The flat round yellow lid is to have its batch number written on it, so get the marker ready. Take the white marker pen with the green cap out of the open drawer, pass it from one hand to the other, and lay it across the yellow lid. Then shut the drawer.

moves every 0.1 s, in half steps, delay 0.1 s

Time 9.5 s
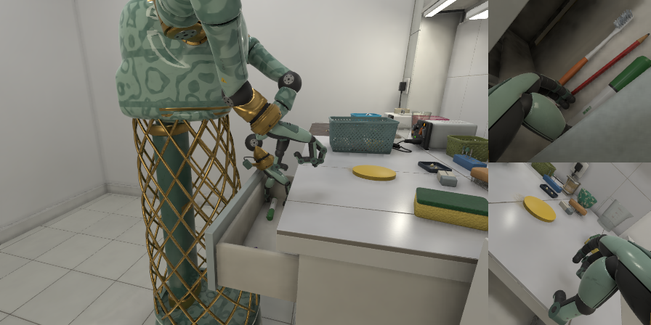C517 R525543374517598512598484485031t513509591i513569591m506537563e483463338 L521590437488599499403489522041t513487604i518434605m504434605e531500456

Lt500495500i500504500m500504500
Li500505500m500505500
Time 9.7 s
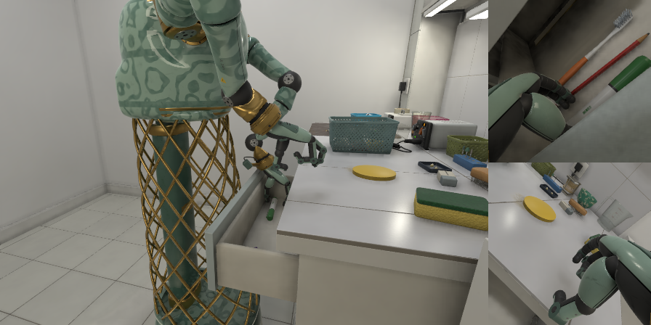C517 R525543374517598512598484485031t513509591i513569591m506537563e483463338 L521590437488599499403489522041t513487604i518434605m504434605e531500456

Lt500495500i500505500m500505500
Lt500496500i500505500m500505500
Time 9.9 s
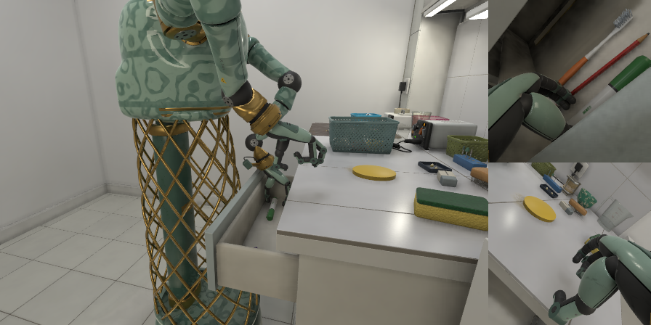C517 R525543374517598512598484485031t513509591i513569591m506537563e483463338 L521590437488599499403489522035t513484604i518437605m504437605e531500456

Lt500496500i500505500m500505500
Lt500496500i500505500m500505500
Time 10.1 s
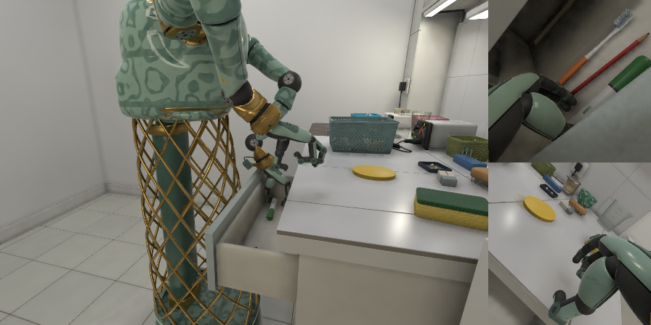C517 R525543374517598512598484485031t513509591i513569591m506537563e483463338 L521590437488599499403489522030t513482604i518440605m504439605e531500456

Lt500496500i500505500m500505500
Lt500496500i500505500m500505500
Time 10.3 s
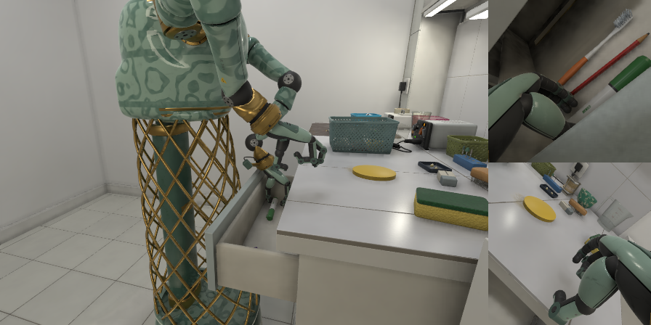C517 R525543374517598512598484485031t513509591i513569591m506537563e483463338 L521590437488599499403489522024t513480604i518443605m504443605e531500456

Lt500496500i500505500m500505500
Lt500496500i500505500m500505500
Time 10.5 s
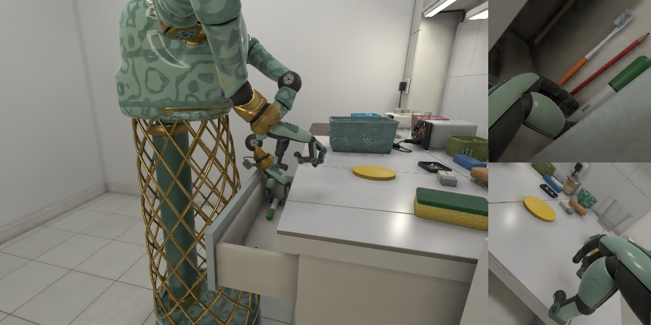C517 R525543374517598512598484485031t513509591i513569591m506537563e483463338 L521590437488599499403489522019t513478604i518446605m504446605e531500456

Lt500496500i500505500m500505500
Lt500501500i500505500m500500499
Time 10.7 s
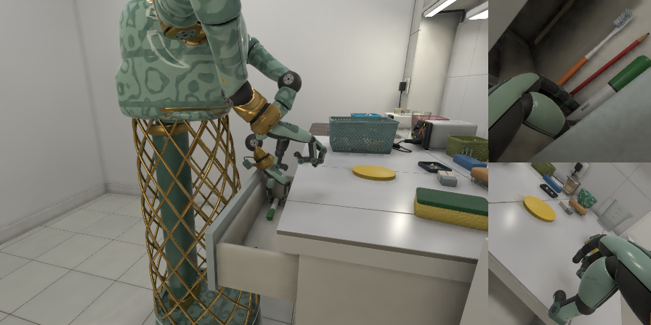C517 R525543374517598512598484485031t513509591i513569591m506537563e483463338 L521590437488599499403489522015t513476605i518449605m504448605e531500456

Lt500491497i500505498m500503498
Lt502475490i499514493m500507496
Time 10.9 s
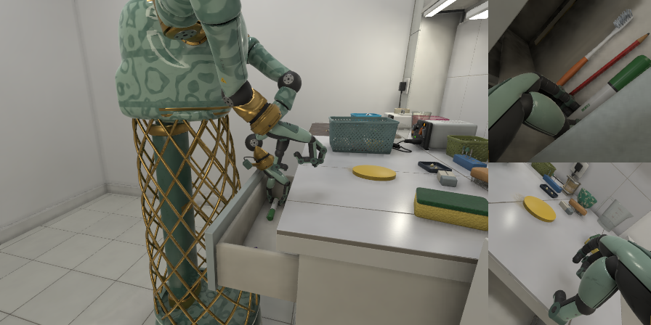C517 R525543374517598512598484485031t513509591i513569591m506537563e483463338 L521590437488599499403489522014t513477605i518450606m504449606e531500456

Lt505462480i499521488m500512494
Lt506461478i498524486m501514493
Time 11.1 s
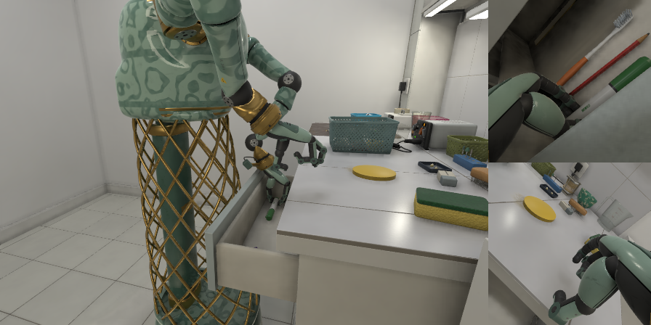C517 R525543374517598512598484485031t513509591i513569591m506537563e483463338 L521590437488599499403489522013t513476604i518451605m504450605e531500456

Lt506463479
Li499525486
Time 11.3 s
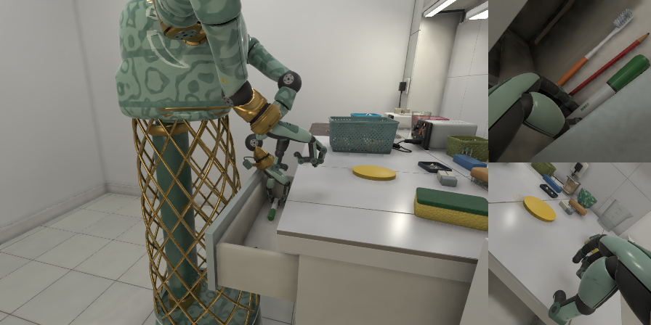C517 R525543374517598512598484485031t513509591i513569591m506537563e483463338 L521590437488599499403489522010t512473604i517451605m503450604e531500456

Li498524487
hold
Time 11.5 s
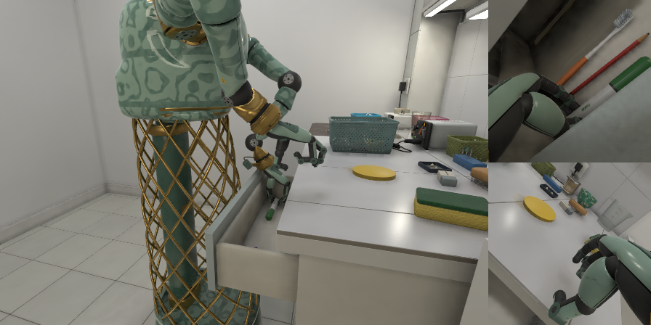C517 R525543374517598512598484485031t513509591i513569591m506537563e483463338 L521590437488599499403489522010t513473604i518451605m506450604e531500456

hold
L500494502
L500482502
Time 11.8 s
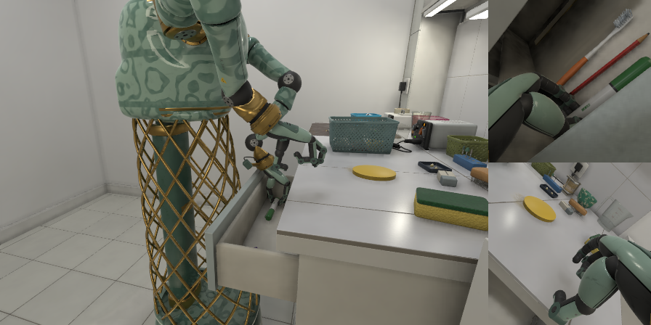C517 R525543374517598512598484485031t513509591i513569591m506537563e483463338 L521590437488599499403489522010t513473604i518451605m506450604e531500456

L498472500
R499498504 L498466500
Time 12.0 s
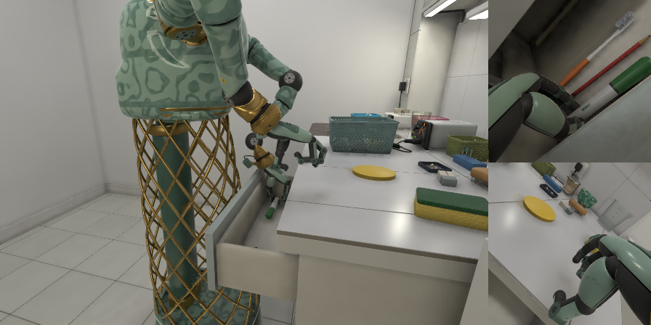C517 R525543374517598512598485485031t513509591i513569591m506537563e483463338 L521589437489599499403489522010t513473604i518451605m506450605e532498456

R506494511 L498456502
R514490520502498498500 L498446502
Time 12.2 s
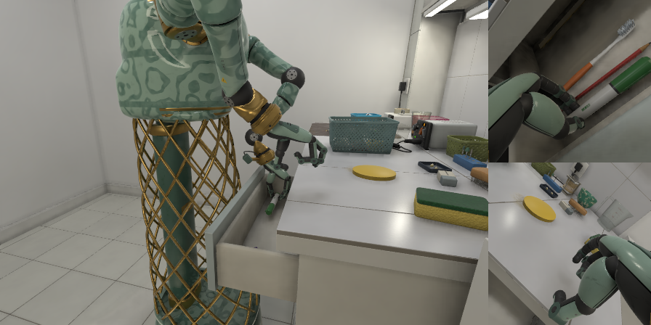C517 R525543375517598512598484485031t513509591i513569591m506537563e483463338 L521584437489599499403489522010t513473604i518451605m506450605e533496456

R521486526503496495500 L498434502
R526484530503496495500 L500420502500498500500
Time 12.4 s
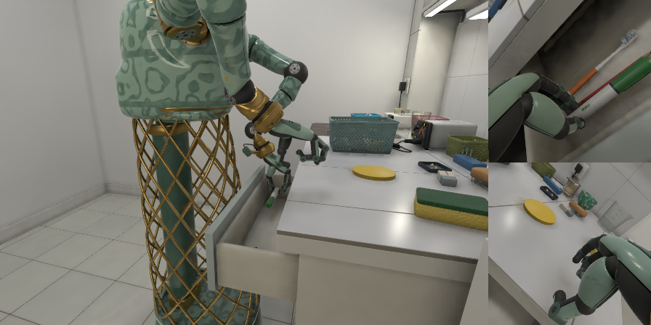C517 R526542376518598513598484485031t513509591i513569591m506537563e485463339 L521578437489599499403489522010t513473604i518451605m506450605e535492455

R529480533503496495500 L507408505498494502500
R532476537503494493500 L515402505499490506500e532412520
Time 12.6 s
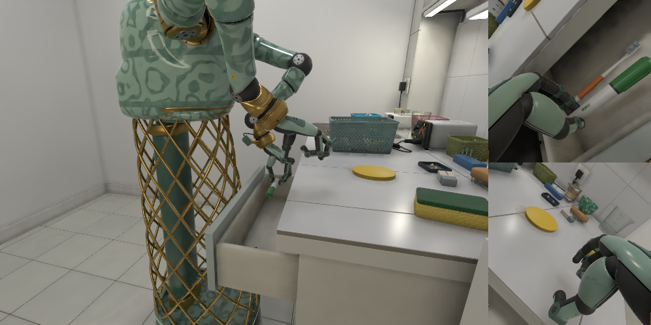C517 R529541378519597514598483486031t513509591i513569591m506537563e488462340 L521572437489599499403489522010t513473604i518451605m506450605e538485454

R537474544503494493500 L536406497500488508500t507463479m498515493e529402533
R542472549505494493500 L559418487500486508500e520398543
